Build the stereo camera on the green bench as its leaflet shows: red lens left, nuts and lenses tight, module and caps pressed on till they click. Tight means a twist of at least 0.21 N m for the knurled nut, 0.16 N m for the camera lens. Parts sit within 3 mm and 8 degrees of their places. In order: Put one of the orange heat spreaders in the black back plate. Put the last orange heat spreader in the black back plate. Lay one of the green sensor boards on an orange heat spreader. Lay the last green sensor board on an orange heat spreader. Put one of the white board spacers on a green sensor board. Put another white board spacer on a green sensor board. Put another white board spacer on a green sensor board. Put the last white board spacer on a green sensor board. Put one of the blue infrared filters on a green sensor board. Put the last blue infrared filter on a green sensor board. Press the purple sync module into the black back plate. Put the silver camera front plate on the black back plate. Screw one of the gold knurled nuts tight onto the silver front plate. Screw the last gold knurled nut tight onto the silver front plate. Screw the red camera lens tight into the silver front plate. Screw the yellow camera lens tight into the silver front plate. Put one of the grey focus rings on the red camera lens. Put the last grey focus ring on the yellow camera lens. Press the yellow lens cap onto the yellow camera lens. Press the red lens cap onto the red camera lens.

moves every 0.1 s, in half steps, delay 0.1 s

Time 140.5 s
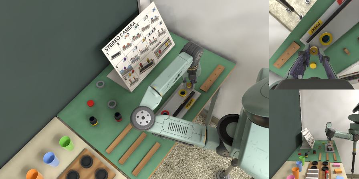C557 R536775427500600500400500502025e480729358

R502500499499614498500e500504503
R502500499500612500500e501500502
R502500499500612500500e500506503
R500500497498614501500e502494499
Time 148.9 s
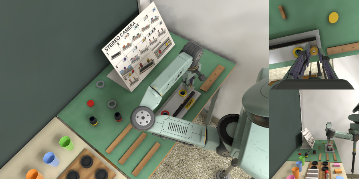C557 R537776427500600500585500552025e480730358

R497500500500608500500
R497500500501586502500e498516507
R497500500501560502500
R498500501501532502500
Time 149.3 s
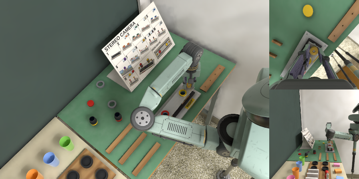C557 R537776427501600500599499483025e479732359

hold
hold
R497500500498498501514
R497500500498498501510
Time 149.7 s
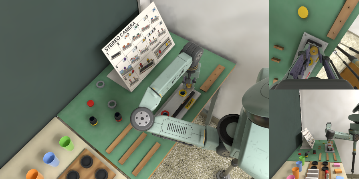C557 R537776427501600500597499474025e479734359

hold
hold
R501500502501492502500
R501500502501452502500
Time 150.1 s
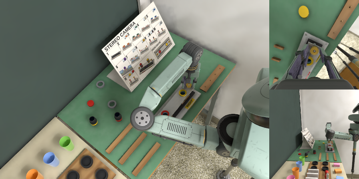C557 R536776427500600500597500475036e479733359

R500500500500410500500
R499500498502392499500
R500500500502390499500
R500500500500388500500
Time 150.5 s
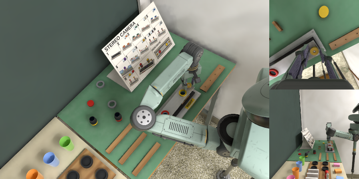C557 R536776427500600500592500540036e480727357

R500500500500388500500e508474491
R500498500502388499500e505484490
R500500500502386499500e500498497
R499500498500386500500e502496499
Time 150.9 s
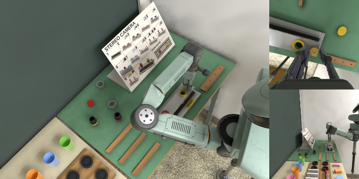C557 R536776427500600500530500595035e482720354

R500500500500386500500e498504501
R500500500500388500500e498504501
R500500500500388500500e500500500
R500500500500386500500e498504501
